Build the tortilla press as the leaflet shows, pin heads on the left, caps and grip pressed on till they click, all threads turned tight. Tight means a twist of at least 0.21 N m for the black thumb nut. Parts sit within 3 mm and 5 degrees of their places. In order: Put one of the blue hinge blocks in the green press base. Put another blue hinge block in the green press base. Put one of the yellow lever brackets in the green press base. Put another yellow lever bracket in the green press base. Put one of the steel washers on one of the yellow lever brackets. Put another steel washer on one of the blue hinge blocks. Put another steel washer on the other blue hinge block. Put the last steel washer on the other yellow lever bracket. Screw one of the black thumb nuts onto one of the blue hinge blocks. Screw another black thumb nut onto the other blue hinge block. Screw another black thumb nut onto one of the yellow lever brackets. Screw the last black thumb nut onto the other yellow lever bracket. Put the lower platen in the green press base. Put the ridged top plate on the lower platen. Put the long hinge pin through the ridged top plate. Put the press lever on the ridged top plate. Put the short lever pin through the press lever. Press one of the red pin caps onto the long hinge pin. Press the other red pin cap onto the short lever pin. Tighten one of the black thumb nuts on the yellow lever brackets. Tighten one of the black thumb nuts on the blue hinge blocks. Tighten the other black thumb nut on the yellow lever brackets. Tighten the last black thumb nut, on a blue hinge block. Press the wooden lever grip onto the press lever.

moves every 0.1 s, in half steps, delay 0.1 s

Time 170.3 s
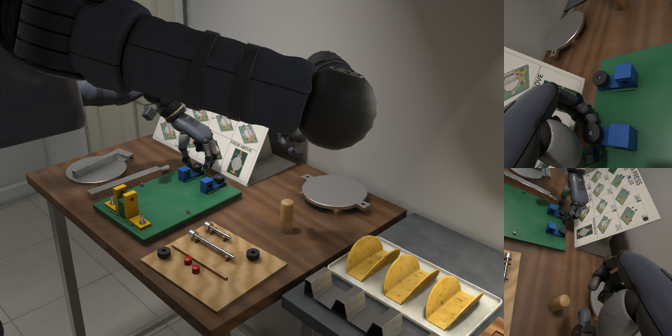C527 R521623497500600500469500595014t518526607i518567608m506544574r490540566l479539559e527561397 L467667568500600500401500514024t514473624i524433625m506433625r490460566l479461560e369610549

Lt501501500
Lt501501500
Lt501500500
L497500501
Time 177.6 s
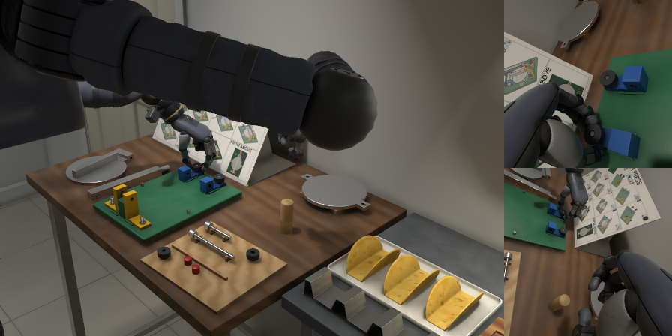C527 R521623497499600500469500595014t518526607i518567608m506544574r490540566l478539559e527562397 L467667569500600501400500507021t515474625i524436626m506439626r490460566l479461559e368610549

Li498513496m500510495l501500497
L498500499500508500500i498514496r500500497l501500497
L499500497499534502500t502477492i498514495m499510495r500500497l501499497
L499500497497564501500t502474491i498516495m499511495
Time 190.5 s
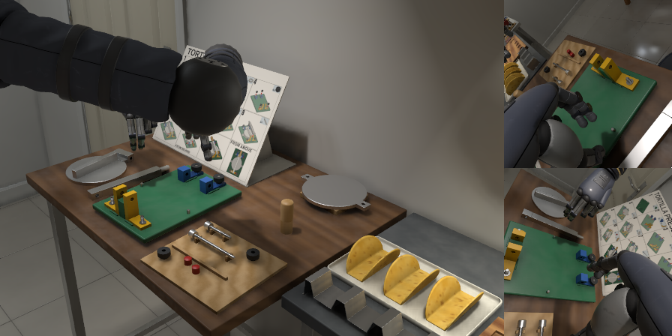C527 R476623507499600500462500593096t516488623i523604625m506603625r490540566l479539559e488562407 L430646559500600500463500593031t516477625i524430625m507430625r490460566l478461559e350597561

R513504485500508500500t499516501i500488500m500488500 L514500458500496500500
R521508475500516500500i500489500m500488500 L526502426500490500500i500498500m500498500
R524512470500526500500t500512500i501491499m500488500 L535504400500480500500
R525516468500534500500t500512500i501488500m500488500 L539506387500472500500
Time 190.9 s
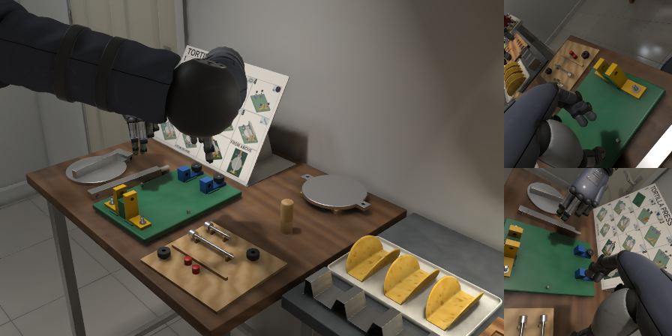C527 R478624504500600500468500595076t515502624i523593625m506594625r490540566l479539559e488562404 L433646551500600500459500591035t515478625i524428625m507428626r490460566l478461559e351600559

R524518470500536500500t500514500i500487500m500488500 L537508386500468500500
R524520472500534500500t500512500i500487500m500488500 L537510388500468500500
R523522474500534500500t500499500i500499500m500499500 L538512388501468498500
R523526474500534500500t500503500i500498500m500497500r500500499 L540514389501466498500
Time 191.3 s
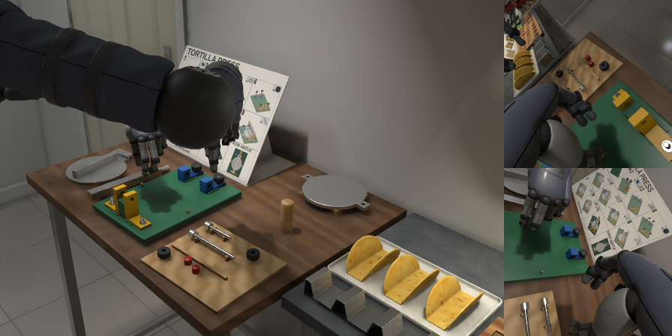C527 R484628498499600500493500600048t515516624i524578625m506579625r490540566l478539559e486561396 L441648527499600500440500580035t515478625i524428625m507428625r490460566l478461559e352608550

R523528474500534500500t500501500i500497500m500496500r500500501 L538518388500464500500
R526532473499534497500t500504500 L538522388500464500500
R526536473499534497500t500504500i500495500m500496500 L538528390500462500500
R523540476500532500500t500505499i500498499m500498499r500500499 L533536399500464500500
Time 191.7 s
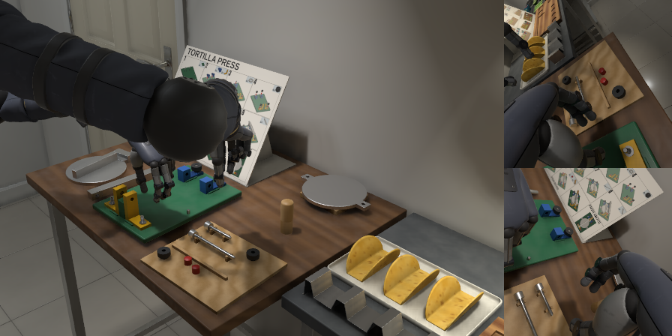C527 R489634492500600500519500598042t515518625i524575625m506574625r490540566l479539559e484563391 L450652503500600500422500562035t515478625i524428625m507428625r490460566l478461559e357615536

R520542477500528500500t500503500i500499500m500499500r499500500 L528542413501466498500
R517540480500520500500t500503500i500499500m500498500r500500499 L523546436501474498500
R511532487500510500500t500499500m500500501r500500501e498506499 L513546460501484498500
R506520494t500499500 L506534483e501502485
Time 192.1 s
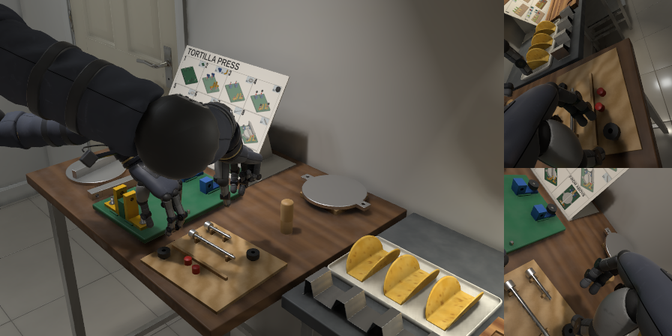C527 R494643487500600500538500592036t515522624i524573625m506572625r490540566l478539559e482567389 L457660484500600500409500542035t515478625i524428625m507428625r490460566l478461559e360620518

Rt500499500m500501500 L501516496
L499504504500500500500
L497500501
Ri500501500
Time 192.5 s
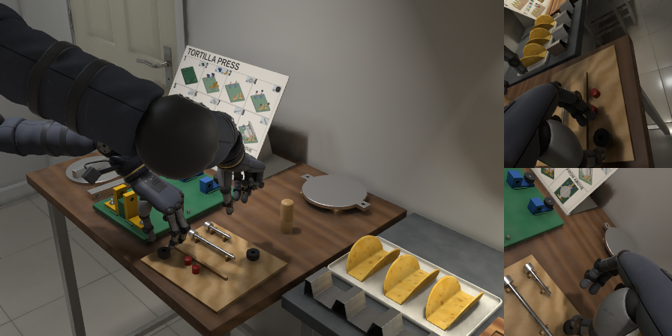C527 R494645486500600500539500592036t515521624i524572625m506572626r490540567l478539559e482567389 L457665481500600500408500539035t515478625i524428625m507428625r490460566l478461559e360620516

L500506500
L499522502
L499532502
L499534502e499500502
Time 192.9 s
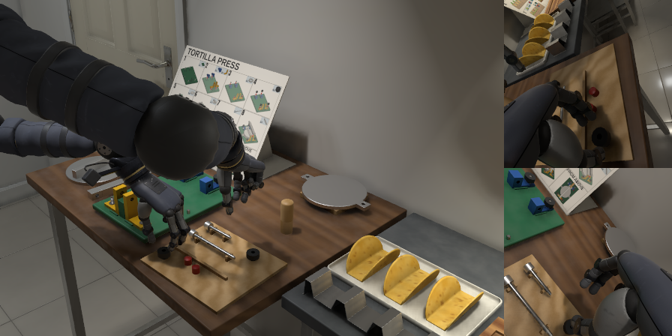C527 R494645486500600500539500592036t515521624i524573625m506572625r490540567l478539559e482567389 L457667481500600500408500539035t515478625i524428625m507428625r490460566l478461559e360620516

L500526500e503498509
hold
hold
hold
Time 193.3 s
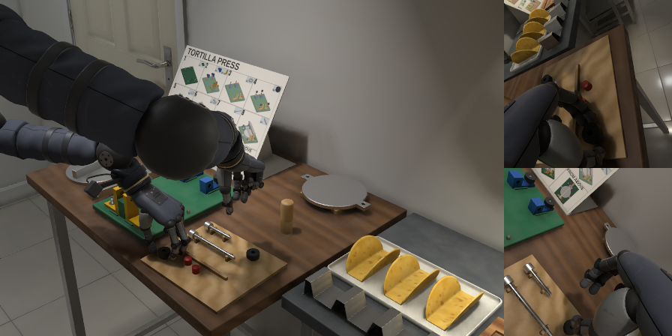C527 R494645486500600500539500592036t515521624i524573625m506572625r490540567l478539559e482567389 L457672482500600500408500539035t515478625i524428625m507428625r490460566l478461559e360620517

Lt500493499i500505500m500505500
hold
Li500505500
Lt500496500i500505500m500505500
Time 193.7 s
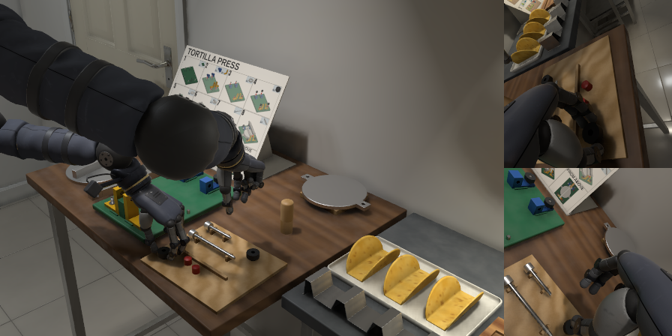C527 R494645486500600500539500592036t515521624i524573625m506572625r490540567l478539559e482567389 L457672482500600500408500539026t515473624i524432625m507432625r490460566l478461559e360620517

Li500505500m500505500
Lt500502500i500506500
Lt500497499i500501499m500500499
Lt501491498i499502499m499501499r500500498l501500498
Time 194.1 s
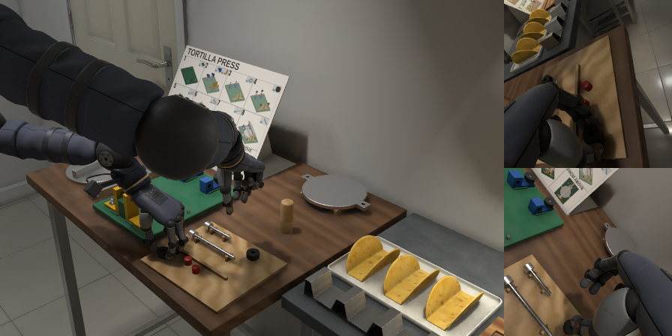C527 R494645486500600500539500592036t515521624i524573625m506572625r490540567l478539559e482567389 L457672482500600500408500539023t515474625i524437626m507436625r490460566l478461559e360620517

Lt502486497i499502499m499502499r500500497
Lt501488497i499504499m500504499l501500497
L499484502i499507498m500506498r500500497
L497456503r500500497l501500498
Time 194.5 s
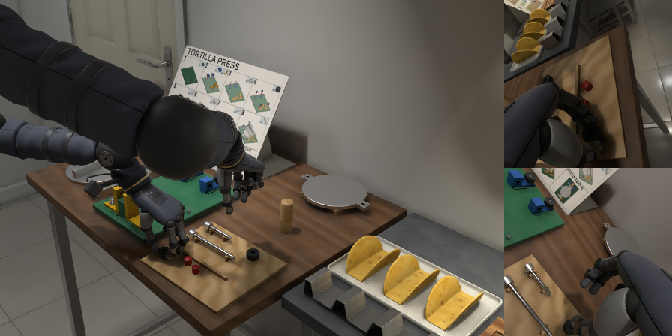C527 R494645486500600500539500592036t515521624i524573625m506572625r490540567l478539559e482567389 L457672482500600500408500539020t515470624i524435626m506434625r490460564l479461557e360620517

L492426510500494500500l501500498
L482404522500482500500r500500497l500500498
L469398536500470500500
L458404552500458500500r500499497l500500498
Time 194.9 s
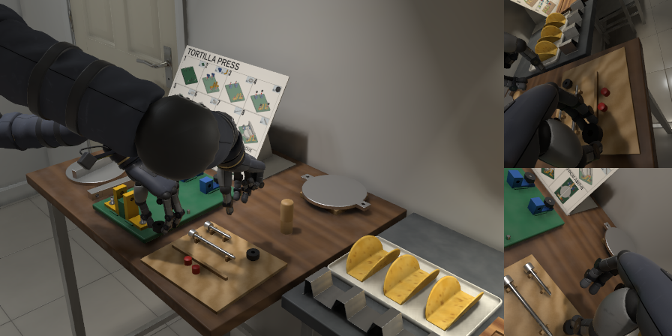C527 R495645486500600500539500592036t515521624i524573625m506572625r490540567l478539559e482567389 L455655485501600500405500531020t515471624i524436625m506435625r490460560l479461554e358620519

L448420563499446502500
L441438571499440502500e457508509
L439460577499438502500r500499498l500499499e455504521
L439476577502438501500e457500528
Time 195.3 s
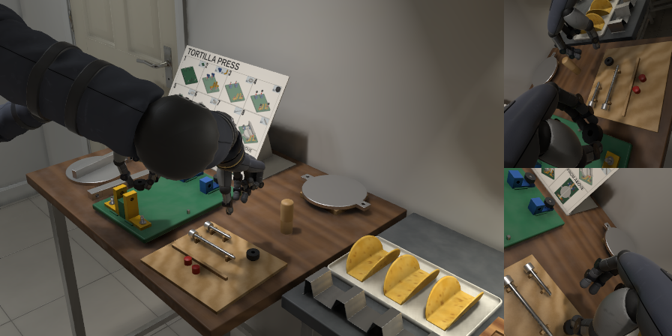C527 R494645486500600500539500592036t515521624i524573625m506572625r490540567l478539559e482567389 L443639499501600500400501492020t515471624i524436625m506435625r490459558l479461553e350622520

L439494577502438501500e454500525
L440510575499438502500r500499499l500499499e451504509
L440528573499438502500
L444550570502440501500e440510464
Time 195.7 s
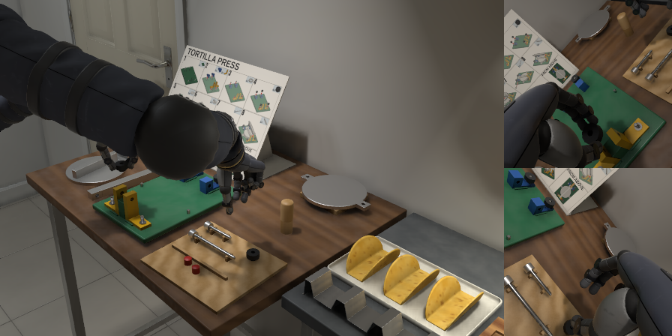C527 R494645486500600500539500592036t515521624i524573625m506572625r490540567l478539559e482567389 L431638515501600499414500448020t515471624i524436625m506435625r490458557l478459552e340622524

L451568560502446501500r499499499l500499499
L463582543499456502500
L477580526499472502500
L489566513502488501500
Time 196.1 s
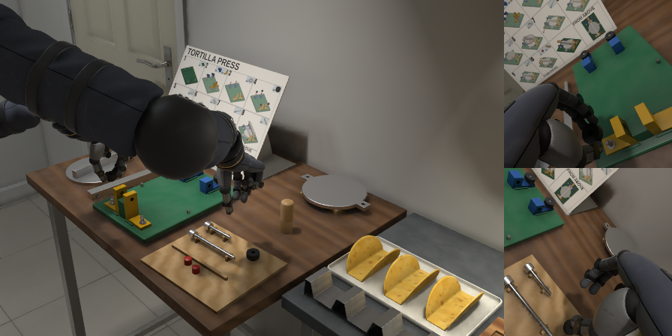C527 R494645486500600500539500592036t515521624i524573625m506572625r490540567l478539559e482567389 L421653526500600499438499421020t515471624i524436625m506435625r490457556l478458551e328624517

L496542505
L497518501
hold
hold
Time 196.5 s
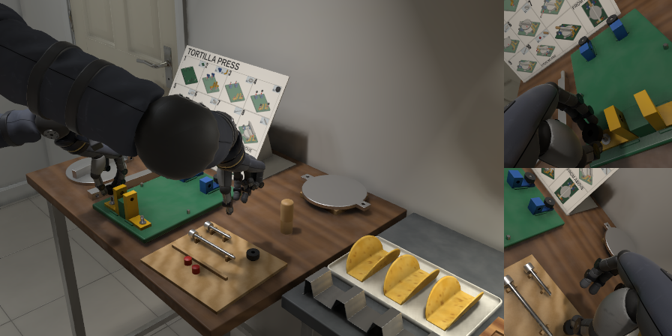C527 R494645486500600500539500592036t515521624i524573625m506572625r490540567l478539559e482567389 L420661528500600500441500420020t515471624i524436625m506435625r490457556l478458551e325624516

hold
L500502500
L501506498501500498500
L501510498499500497500
L501512498
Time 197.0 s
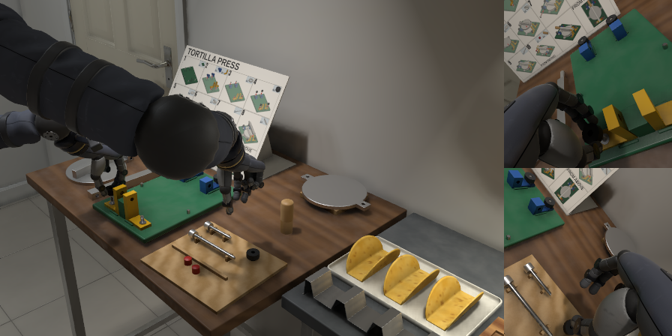C527 R494645486500600500539500592036t515521624i524573625m506572625r490540567l478539559e482567389 L421661527501600500440501420020t515471624i524436625m506435625r490457556l478458551e325624515

L500512500
L500512500
L500510500
L500510500
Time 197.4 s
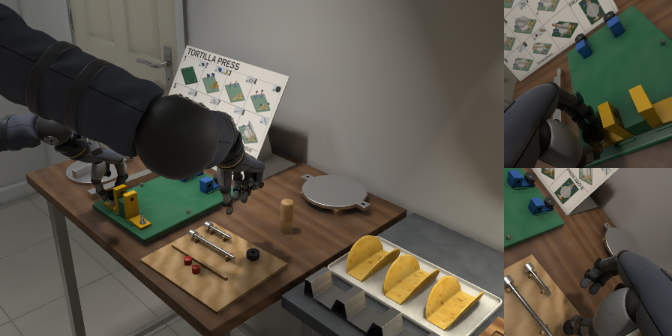C527 R494645486500600500539500592036t515521624i524573625m506572625r490540567l478539559e482567389 L421664527501600500440500420020t515471624i524436625m506435625r490457556l478458551e324624515

L500510500t499490497
L500508500
hold
hold
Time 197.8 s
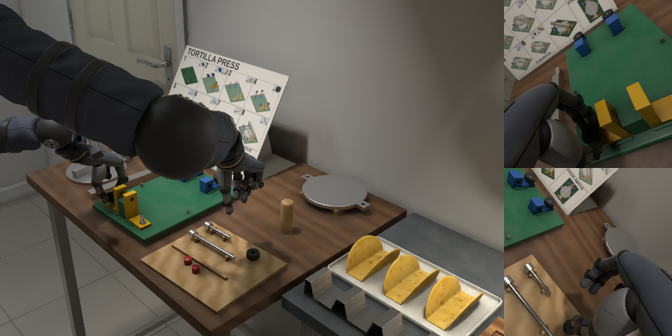C527 R494645486500600500539500592036t515521624i524573625m506572625r490540567l478539559e482567389 L421666527502600500440501420020t514471624i524436625m506435625r490457556l478458551e324624515

L497502501t500493498i500503499m500503499
L491502503t500498500i500501500m500501500
L477500505501500503500t500501500i500499500m500499500
L472496503m500499500
L501498485i499502499
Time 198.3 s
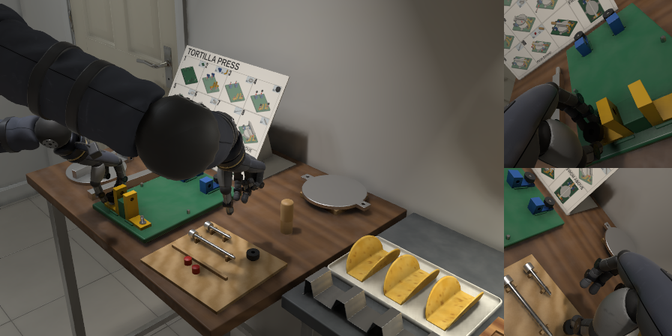C527 R495645486500600500539500592036t515521624i524573625m506572625r490540567l478539559e482567389 L419665527501600500440501420022t515471624i525433626m506435625r490457556l478458551e323624515

L536498467e545508485
L547498479i499506499
L534500507i499504499
L493500534i500501500m500503499
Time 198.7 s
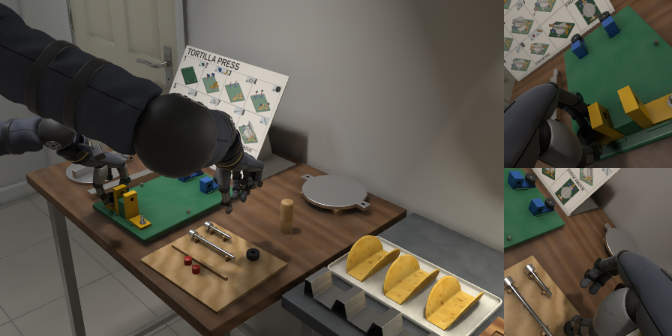C527 R494645486500600500539500592036t515521624i524573625m506572625r490540567l478539559e482567389 L423665525501600500441501419024t514472624i524434625m506431626r490457556l478458551e328625514

L455498542500500500500t500501500i500499500r500502503l500501501
L444500522t497499500i500498500m500499500
L462500494t493494499m500499500
L509500465i500499500r500500502l501500501
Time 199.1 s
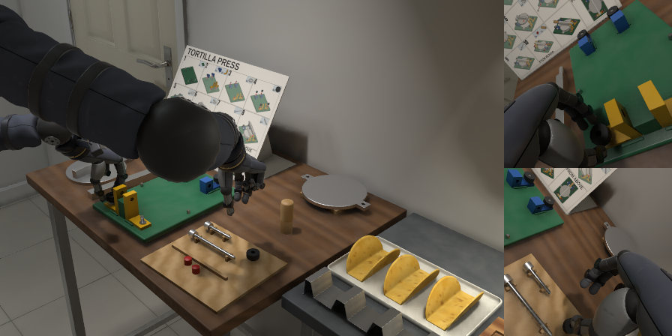C527 R495645486500600500539500592036t515521624i524573625m506572625r490540567l478539559e482567389 L418665530500600500441500420026t516475624i524434625m506434625r490459558l478459551e322624517

L548502457t500499500r500500502l501502503e549508478
L557502474t501501500
L535500507i500504500r500500502
L488498536i500501500r500500502l501500502
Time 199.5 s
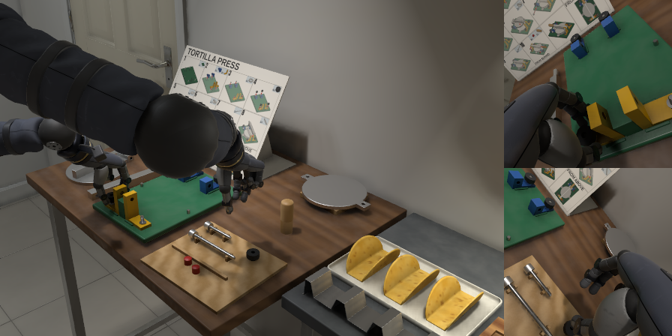C527 R495645486500600500539500592036t515521624i524573625m506572625r490540567l478539559e482567389 L424665525500600500441501419025t514472624i524433625m506431625r490459560l478461554e328625513

L450498545
L444500522t497499500i500499500r500500502
L465500491t494494499r500500502l500500502
L512502462r500500502
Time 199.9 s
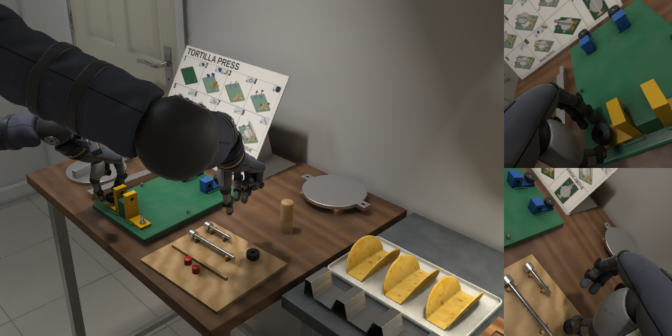C527 R494645486500600500539500592036t515521624i524573625m506572625r490540567l478539559e482567389 L418665530500600500441500420027t516476624i524434625m506433625r490459562l479461556e322624517

L548502455t500499500r500500502l500500502e549510478
L554500476l500500502e552506496
L533500509i500503500e533498521
L488500538i500501500r500500501e488492536
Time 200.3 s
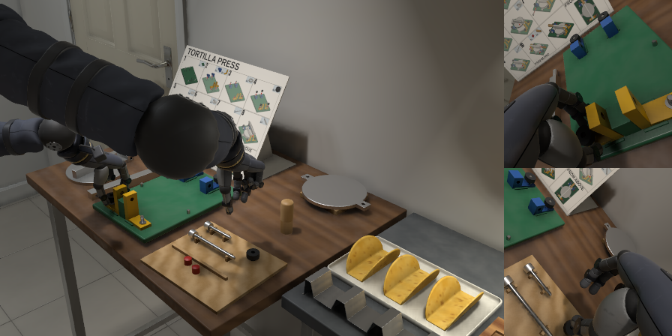C527 R495645486500600500539500592036t515521624i524573625m506572625r490540567l478539559e482567389 L424665524500600500441501419026t514473624i524432625m506431625r490459565l478461558e328625513

L450500545l501500501e453490535
L445500520t497499500
L467500491t494495499
L512500462
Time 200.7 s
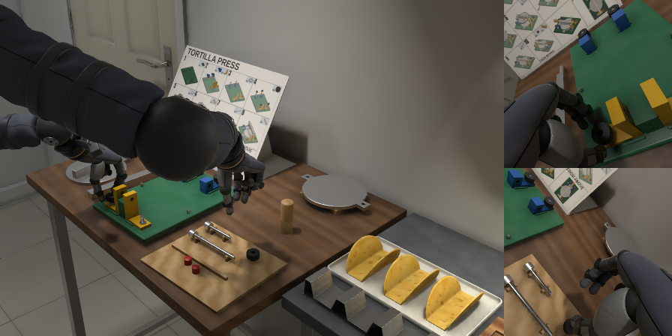C527 R494645486500600500539500592036t515521624i524573625m506572625r490540567l478539559e482567389 L418665530500600500441501420027t516475625i524433625m506433625r490459566l479461559e322623519

L548500457t500499500e551508485
L554500476e554504503
L533500509
R498500499 L488500536
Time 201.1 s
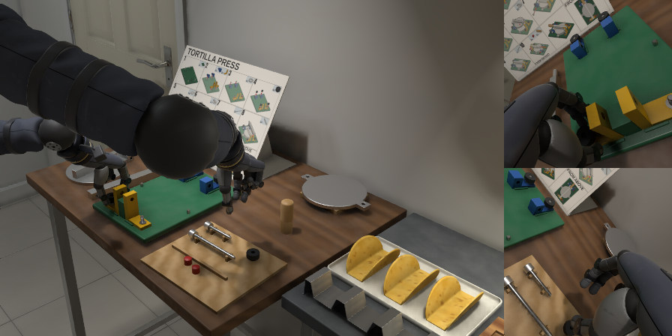C527 R495645486500600500539500592036t515521624i524573625m506572625r490540567l478539559e482567389 L424665524500600501441501419026t515473624i524433626m506431625r490459566l479461559e328624517

L452500543
L444500522t497500500
L465500493t493495499
L512502464
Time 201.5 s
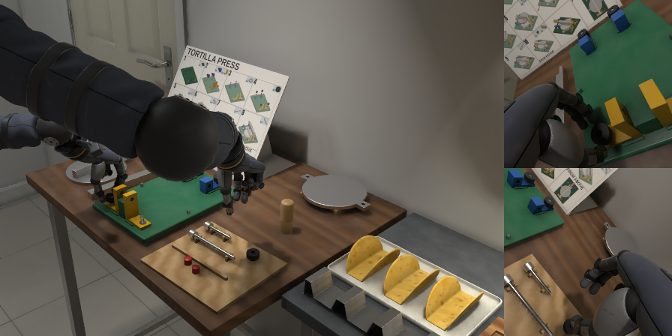C527 R494645486500600500539500592036t515521624i524573625m506572625r490540567l478539559e482567389 L418665530500600500441500420027t517476625i524433625m506433625r490459566l479461559e322623520

L548502457t500499500e550510476
L554500476t501500500
L534500507
L488500536
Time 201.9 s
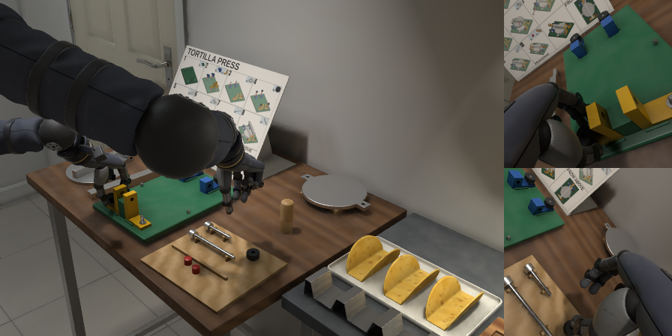C527 R495645486500600500539500592036t515521624i524573625m506572625r490540567l478539559e482567389 L424666525500600500441500419026t515473625i524433626m506431625r490459566l479461559e328624517

L452498545
L444500522
L465502491t494494499
L512502462e514506483
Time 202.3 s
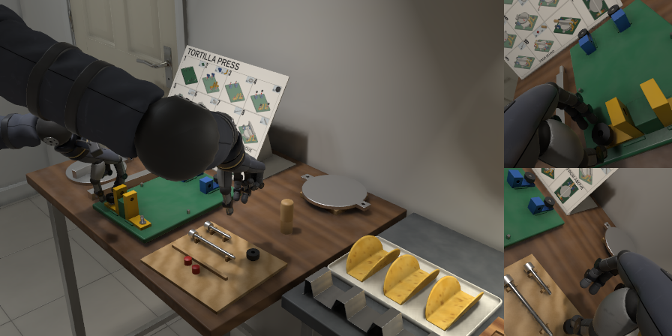C527 R494645486500600500539500592036t515521624i524573625m506572625r490540567l478539559e482567389 L418665530500600500441500420028t516476625i524433625m506433625r490459566l479461559e322623520

L550500457t500499500
L554500476
L534500507
L488500536
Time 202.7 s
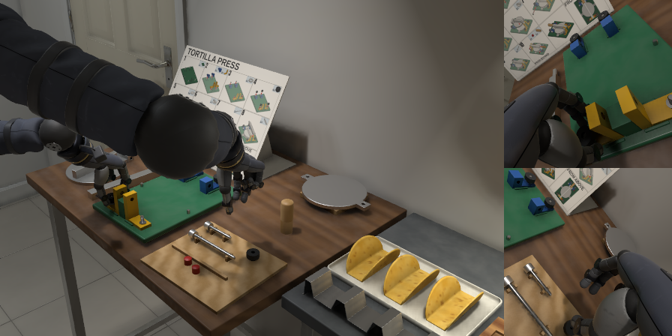C527 R495646486500600500539500592036t515521624i524573625m506572625r490540567l478539559e482567389 L424666525500600500441500419026t515473625i524433626m506431625r490459566l479461559e328624517

L452498545
L444500522
L465500491t493494499
L512500462t498497499e514506483
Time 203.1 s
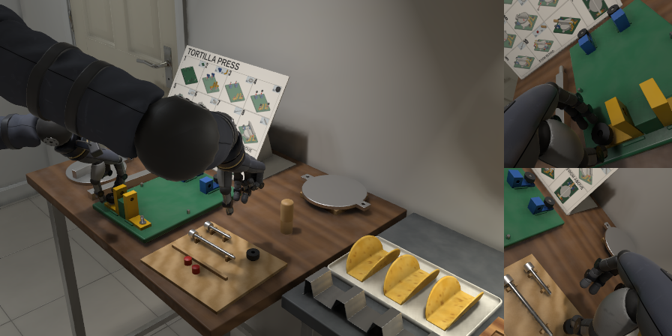C527 R494645486500600500539500592036t515521624i524573625m506572625r490540567l478539559e482567389 L418666530500600500441500420028t517476625i524433625m506433625r490459566l479461559e322623520

L548502457t500499500e549510478
L554502476e552506488
L534500507
L488500536
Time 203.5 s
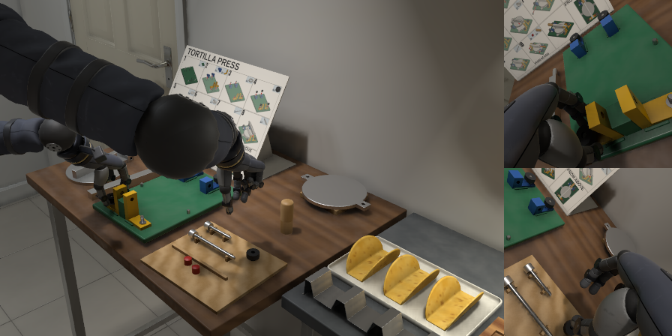C527 R495645486500600500539500592036t515521624i524573625m506572625r490540567l478539559e482567389 L424666524500600500441501419026t515473625i524433626m506431625r490459566l479461559e328624517

L452498545
L444500522t497500499
L465502493t493495498
L512502464
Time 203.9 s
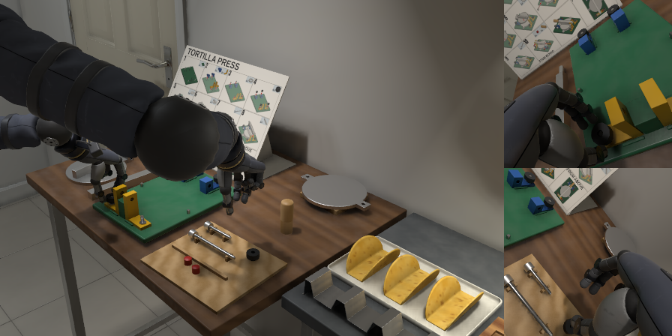C527 R494645486500600500539500592036t515521624i524573625m506572625r490540567l478539559e482567389 L418666530500600500441500420027t517475625i524433625m506433625r490459566l479461559e322623520

L550500455t500499500
L555500474e554508490
L534500507t501500501
L488500536
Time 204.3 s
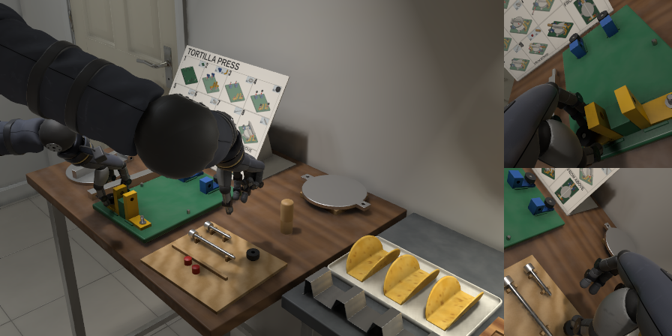C527 R495646486500600500539500592036t515521624i524573625m506572625r490540567l478539559e482567389 L424666524500600500441501419026t515473624i524433626m506431625r490459566l479461559e328624516

L452498545
L444500522
L465502493t493495498
L512500464t498497499
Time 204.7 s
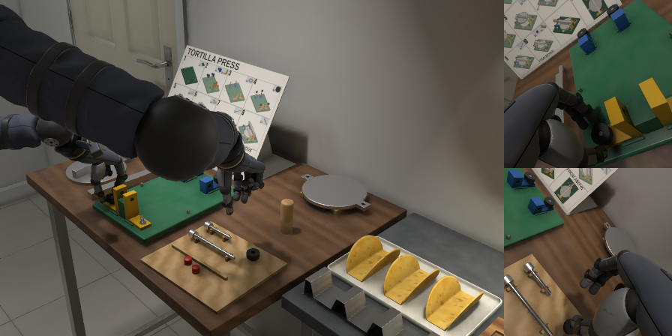C527 R494645486500600500539500592036t515521624i524573625m506572625r490540567l478539559e482567389 L418666530500600500441500420028t517476625i524433625m506433625r490459566l479461559e322623520

L548500457
L554500476t501500500e552506490
L534500507e532500506
L488500536e488498511
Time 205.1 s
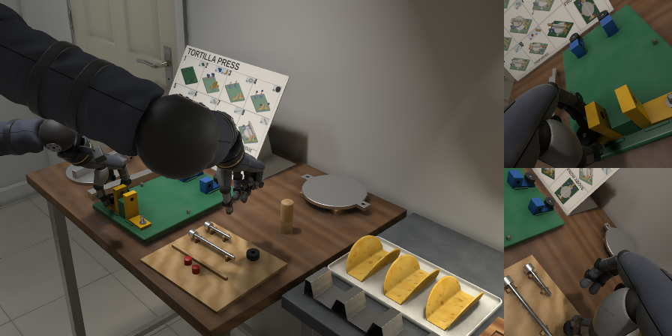C527 R495645486500600500539500592036t515521624i524573625m506572625r490540567l478539559e482567389 L424666525500600500441501419026t515473624i524433626m506431625r490459566l479461559e328624516

L454500544e454494512
L465500516
L497500489t493495499
L513502481t496495499
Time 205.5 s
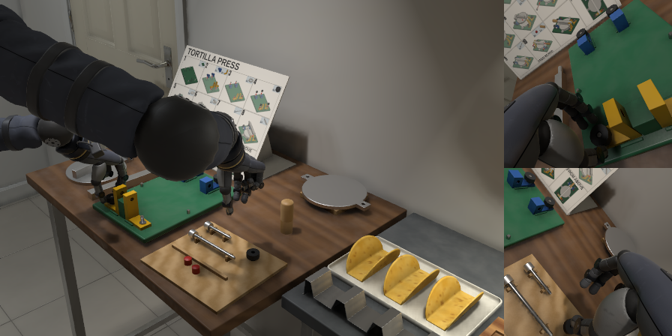C527 R494645486500600500539500592036t515521624i524573625m506572625r490540567l478539559e482567389 L419666530500600500441500420029t517477625i524433625m506433625r490459566l479461559e324624518

L510502489
Lt500499500
Lt502499500
hold
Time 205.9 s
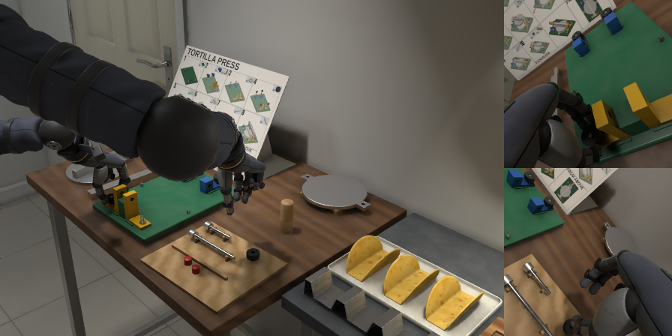C527 R495646486500600500539500592036t515521624i524573625m506572625r490540567l478539559e482567389 L421666527500600500441500420026t513474624i524433625m506433625r490459566l479461559e325624516

Lt502499500
L499500502
hold
hold
